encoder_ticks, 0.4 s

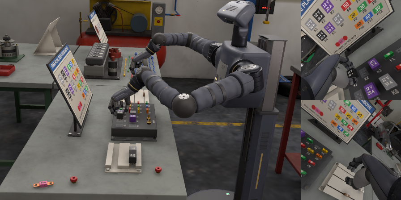R joints 95 78 -86 126 -113 74 -125, 480 -320 983, 0 0 -100, 100 -7 0, 23, tips 14 28 124, 24 66 125, 6 65 125, -10 40 66, -22 39 60. L joints 75 25 -76 97 44 -82 65, 597 43 903, 0 0 -100, -100 8 0, 25, tips 15 -28 124, 24 -67 125, 6 -68 125, -10 -41 57, -22 -42 52. Torso joints 629. Base. Camera 672 1611 1554, -13 -93 -35, -99 12 5
3129,2939,1074,3485,759,2896,625,23,14,28,124,24,66,125,6,65,125,-10,40,66,-22,39,60,2904,2334,1178,3153,2549,1110,2783,25,15,-28,124,24,-67,125,6,-68,125,-10,-41,57,-22,-42,52,629,0,0,2048

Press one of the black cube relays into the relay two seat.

3129,2939,1074,3485,760,2895,625,23,15,28,124,24,66,125,6,65,125,-10,40,66,-22,39,59,2895,2287,1170,3132,2526,1101,2807,10,17,-47,118,23,-57,122,5,-58,121,-11,-42,57,-21,-42,51,629,0,0,2048
